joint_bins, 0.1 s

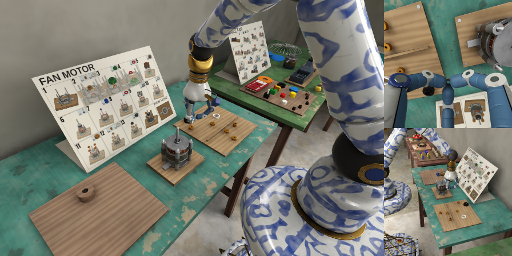R joints -28 32 -31 107 22 47 -71, 507 30 107, 0 0 -100, 55 84 0, 9, tips 0 -12 132, 11 6 132, -10 6 132. Torso joints 511. Base. Camera 65 449 542, 58 -54 -62, -63 -77 8

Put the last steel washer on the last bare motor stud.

118 127 127 127 126 130 144 0 128 128 128 128 128 128 128 128 128 128 128 128 128
